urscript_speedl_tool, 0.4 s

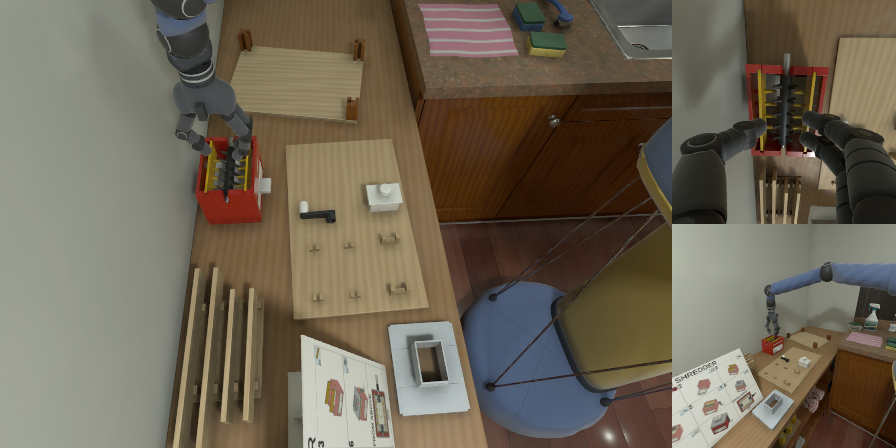R -231 664 577, 0 100 -3, 100 0 4, 44, tips 0 -34 176, 15 33 178, -15 33 178. Base. Camera 843, 2 86 51, 100 -2 0

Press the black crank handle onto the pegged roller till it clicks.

speedl(in_tool([-0.008, 0.132, -0.059, 0.00, -0.01, 0.95]), a=5)
rq_move(180)
set_thumb([0.000, 0.000, 0.000])
set_index([0.000, 0.000, 0.000])
set_middle([0.000, 0.000, 0.000])
set_base([0.000, 0.000, 0.000])
